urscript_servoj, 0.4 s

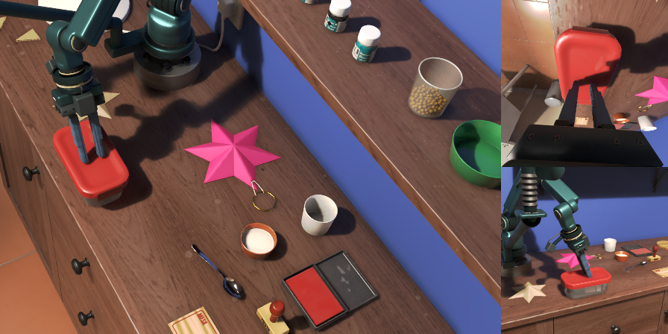R joints 59 29 93 26 49 -75, 210 -272 878, 38 1 -93, 0 100 0, 21. Camera 994 -581 1932, -46 42 -78, 53 84 13
servoj([1.0293, 0.5089, 1.6318, 0.4511, 0.8501, -1.3058])
rq_move(189)

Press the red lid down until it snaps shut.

servoj([1.0295, 0.3573, 1.6460, 0.4008, 0.9756, -1.2316])
rq_move(61)
